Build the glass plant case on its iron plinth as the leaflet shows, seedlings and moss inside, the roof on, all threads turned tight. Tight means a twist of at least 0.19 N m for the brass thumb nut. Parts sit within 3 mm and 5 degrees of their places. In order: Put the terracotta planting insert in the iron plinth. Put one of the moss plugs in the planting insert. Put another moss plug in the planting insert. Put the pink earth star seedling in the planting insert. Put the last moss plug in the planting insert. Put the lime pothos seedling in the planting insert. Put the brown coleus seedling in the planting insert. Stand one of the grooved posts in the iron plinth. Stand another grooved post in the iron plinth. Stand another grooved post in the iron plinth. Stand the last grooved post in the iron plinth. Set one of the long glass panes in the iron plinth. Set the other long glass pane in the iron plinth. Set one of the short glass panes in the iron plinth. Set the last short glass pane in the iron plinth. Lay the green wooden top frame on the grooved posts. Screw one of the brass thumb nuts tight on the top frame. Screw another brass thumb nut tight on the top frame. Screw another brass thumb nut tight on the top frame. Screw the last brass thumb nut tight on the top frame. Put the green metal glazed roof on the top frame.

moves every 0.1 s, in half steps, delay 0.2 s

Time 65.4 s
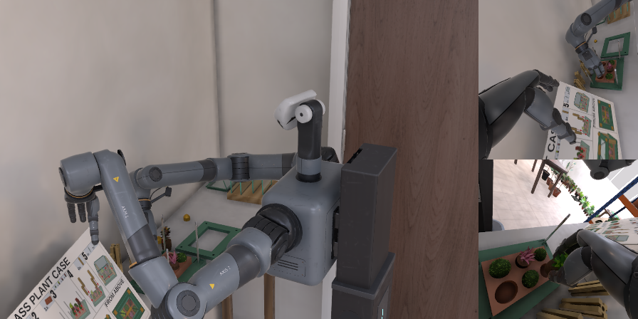C523 R429732613500600501519501402026t517524624i525567625m506566625r486542557e497691680 L406671553500600500536500407096t517513622i529394623m506393625r482393621e463685491

hold
Rt502510498m500495499
R503502500
R503506500
R501514499
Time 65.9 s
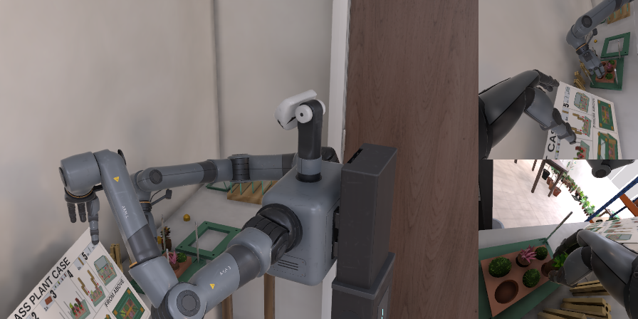C523 R429732613500600501519501402026t517524624i525567625m506566625r486542557e497691680 L406671553500600500536500407096t517513622i529394623m506393625r482393621e463685491

R501520499
R501524499
R501524499
R500520500
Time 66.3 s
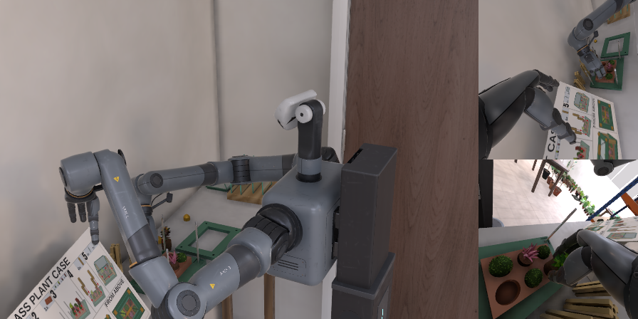C523 R429736613500600501519501402026t518524624i525567625m506566625r486542557e497693680 L406671553500600500536500407096t517513622i529394623m506393625r482393621e463685491

R501514501
R501508501
hold
hold
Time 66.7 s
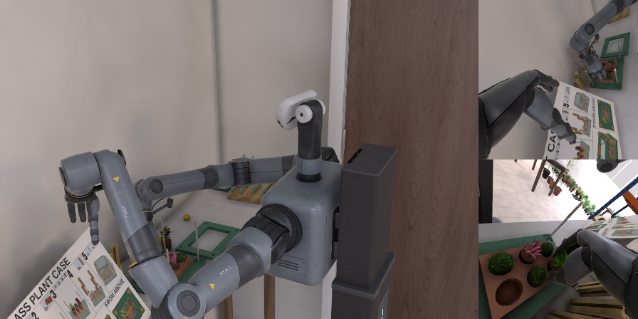C523 R429740613500600501519501402026t518524624i525567625m506566625r486542557e497695679 L405671553500600500536500407096t517513622i529394623m506393625r482393621e463685491

hold
R503500500t500505499i500498499m500497499
Rt501500500i500499500m500499500
R503498500t500499500i500501500m500501500
R503496500t500499500i500502500m500502500
